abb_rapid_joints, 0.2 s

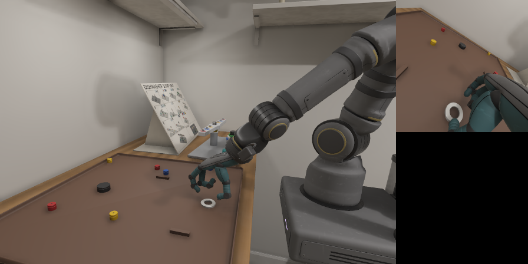R joints 38 -25 74 143 -4 14 65, 360 177 24, 6 19 -98, 96 -29 0, 29, tips 13 11 91, 13 68 91, 5 37 63. Torso joints 476. Base. Camera 265 622 283, 26 -94 -23, -96 -27 3
MoveAbsJ [38.1,-24.9,74.0,143.1,-4.2,13.9,65.4], vmax, fine, tool0;
g_MoveTo 28.7;
Set_thumb [12.9,10.7,90.6];
Set_index [13.2,67.5,91.3];
Set_middle [5.0,36.5,62.6];
Set_torso [475.5];
Set_base [0.0,0.0,0.0];

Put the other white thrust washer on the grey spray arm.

MoveAbsJ [40.6,-24.9,76.7,143.5,-4.2,12.6,65.9], vmax, fine, tool0;
g_MoveTo 29.0;
Set_thumb [12.8,10.7,90.5];
Set_index [13.2,67.7,91.3];
Set_middle [5.0,36.8,63.1];
